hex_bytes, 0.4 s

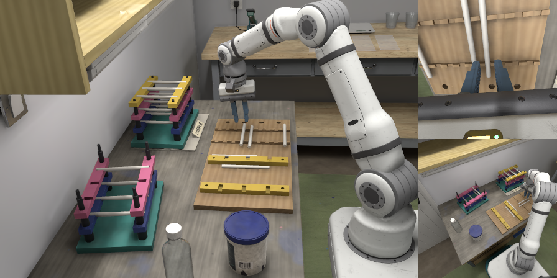R 67 632 1264, 10 99 -2, -98 10 15, 22. Base. Camera 706, -3 49 87, 100 6 0

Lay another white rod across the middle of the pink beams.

8097FF832800800800CD3800800800
